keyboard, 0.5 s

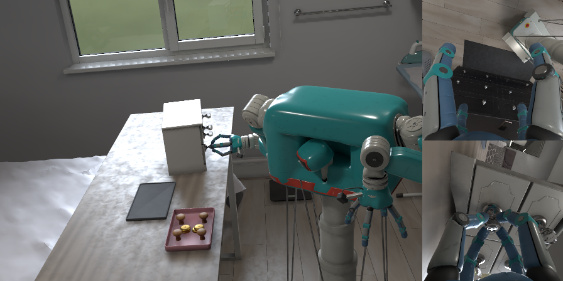R -92 983 2118, -100 0 -7, -4 -87 49, 20, tips 0 -17 123, 17 0 123, 0 17 122, -16 0 122. L 341 793 1120, 2 100 -1, -82 2 58, 126, tips 0 73 123, 73 0 123, 0 -73 123, -73 0 123. Base. Camera 1065, -4 41 91, 99 11 0

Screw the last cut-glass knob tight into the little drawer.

R> d1 k27 l2 x15 thumb 0 3 -3 index -3 0 -4 middle 0 -3 -3 ring 3 0 -4
